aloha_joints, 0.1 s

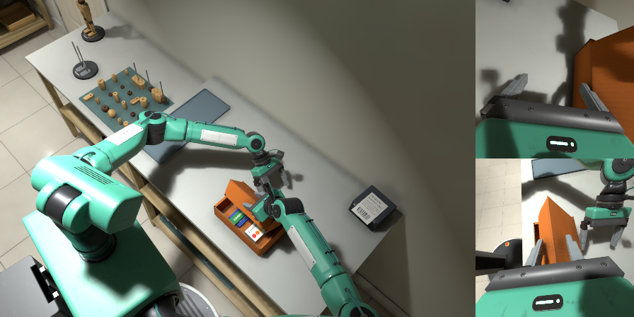R joints 81 34 -100 106 101 -36 -37, 518 29 181, -4 70 -71, 99 11 5, 45. L joints 58 28 -78 68 110 -55 -59, 662 54 51, -4 -72 -70, -98 -11 17, 109. Torso joints 714. Base. Camera 88 -427 1380, 35 43 -83, 78 -62 0
[1.020, 0.487, -1.354, 1.191, 1.917, -0.956, -1.034, 0.99, 1.411, 0.595, -1.753, 1.856, 1.757, -0.636, -0.641, 0.41, 0.714, 0.000, 0.000, 0.000]

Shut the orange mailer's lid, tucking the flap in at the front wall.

[1.019, 0.485, -1.354, 1.188, 1.918, -0.957, -1.034, 1.00, 1.417, 0.619, -1.852, 1.957, 1.382, -0.484, -0.439, 0.40, 0.716, 0.000, 0.000, 0.000]
